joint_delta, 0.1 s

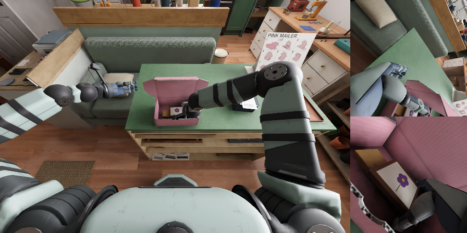R joints 112 11 48 107 46 28 -4, 513 -54 863, 3 0 -100, 100 9 3, 81, tips 13 -10 103, 18 84 105, 3 90 105, -11 90 102. L joints 114 71 64 114 24 -1 44, 553 193 1055, 37 -92 -9, -61 -31 73, 81, tips 12 11 103, 18 -91 103, 3 -89 105, -11 -88 102. Torso joints 721. Base. Head 0 57. Camera 119 2 1441, 54 0 -84, 0 -100 0

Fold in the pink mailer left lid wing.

R485498495486493480488488t500504501i499490502m501487502r500500500 L446480474459373551330500t500500500i499501501m500499500r500498500 T499 B500500500
